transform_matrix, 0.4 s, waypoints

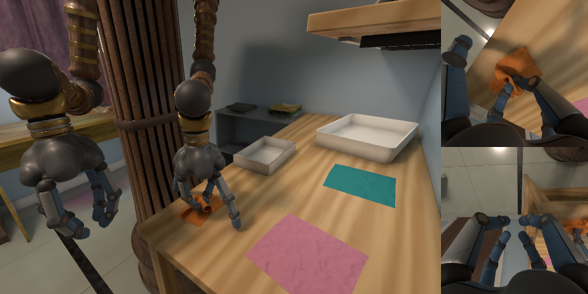R 410 -485 888, 18 0 -98, 68 72 12, 33, tips 0 -26 179, 26 0 179, 0 26 178, -26 0 179. L 481 -245 820, 0 0 -100, -1 100 0, 0, tips 0 7 180, 116 0 177, 0 -12 180, -116 0 177. Base. Camera 825 -540 1178, -62 68 -40, 75 66 -4
right matrix: -0.708 0.684 0.176 0.410 0.695 0.719 -0.004 -0.485 -0.129 0.119 -0.984 0.888; gripper: 0.033; thumb: 0.000 -0.026 0.179; index: 0.026 0.000 0.179; middle: 0.000 0.026 0.178; ring: -0.026 0.000 0.179
left matrix: -1.000 -0.008 -0.002 0.481 -0.008 1.000 -0.002 -0.245 0.002 -0.002 -1.000 0.820; gripper: 0.000; thumb: 0.000 0.007 0.180; index: 0.116 0.000 0.177; middle: 0.000 -0.012 0.180; ring: -0.116 0.000 0.177
base: 0.000 0.000 0.000

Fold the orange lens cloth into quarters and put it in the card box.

right matrix: -0.707 0.683 0.182 0.411 0.694 0.719 -0.003 -0.485 -0.133 0.124 -0.983 0.888
left matrix: -1.000 -0.011 -0.002 0.481 -0.011 1.000 -0.002 -0.246 0.002 -0.002 -1.000 0.831; thumb: 0.000 -0.008 0.171; index: 0.115 0.000 0.177; middle: 0.000 0.010 0.167; ring: -0.115 0.000 0.177
base: -0.001 0.000 0.000
